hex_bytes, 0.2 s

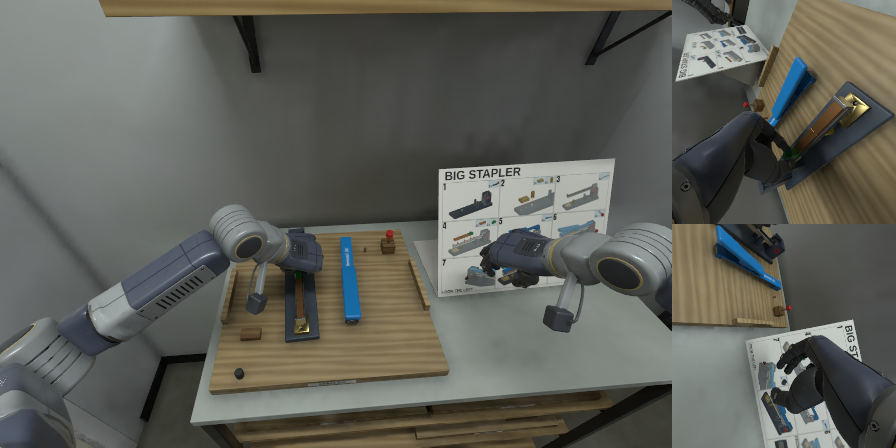R 326 458 371, 30 91 29, -70 0 72, 29, tips 15 25 124, 24 69 126, 6 68 125, -10 41 66, -21 39 60. L -81 515 431, -22 86 45, -97 -16 -16, 2, tips 15 -34 124, 16 -57 125, 7 -45 63, -10 -42 56, -22 -41 51. Base. Camera 611, 0 66 75, 100 0 0

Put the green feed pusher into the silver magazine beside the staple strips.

800800800800800800B3780080080080080080080080080080080080080080080080A7F080D800800800FFF800800800800800800800800800800800800800800800800800800
